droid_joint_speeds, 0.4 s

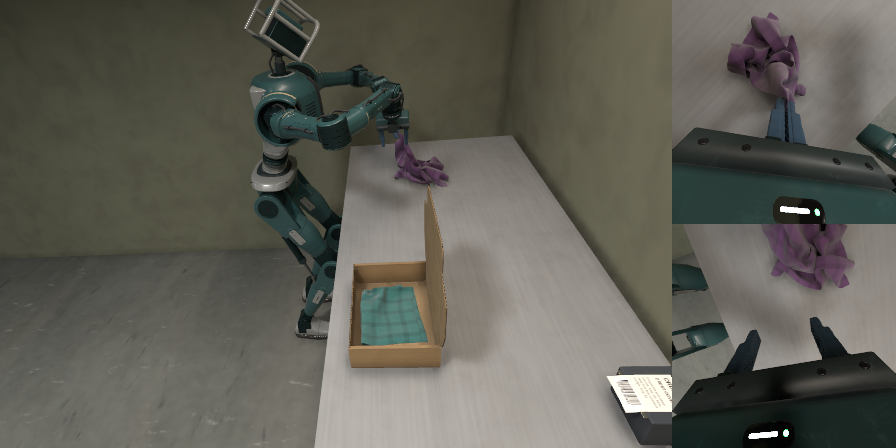R joints 101 52 -92 112 104 -76 -26, 429 -145 220, 5 30 -95, 100 -6 4, 70. L joints 77 42 -79 118 72 -70 17, 445 58 162, 29 -39 -88, -85 -53 -5, 2. Torso joints 386. Base. Camera 388 -1544 828, -12 82 -56, 99 7 -11

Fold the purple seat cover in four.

[-0.31, 0.50, 0.16, 0.25, 0.16, 0.58, -0.24, 0.36, 0.52, -0.23, 0.27, -0.39, 0.74, -0.66, -0.49, 1.00, 0.000, 0.000, 0.000, 0.000]
